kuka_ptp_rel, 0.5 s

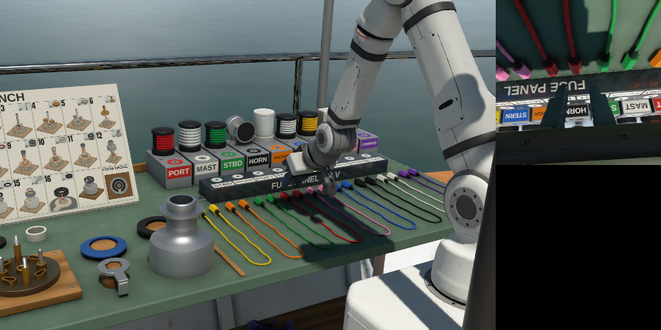R joints -3 28 131 5 -25 -2, 605 20 910, 71 0 -70, 0 100 0, 26. Torso joints 497. Camera -517 771 1429, 82 -46 -34, -48 -88 3

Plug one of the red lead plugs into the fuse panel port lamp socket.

PTP_REL {A1 0.37, A2 5.99, A3 -2.72, A4 -1.06, A5 -3.32, A6 0.80}
GRIP(25.6)
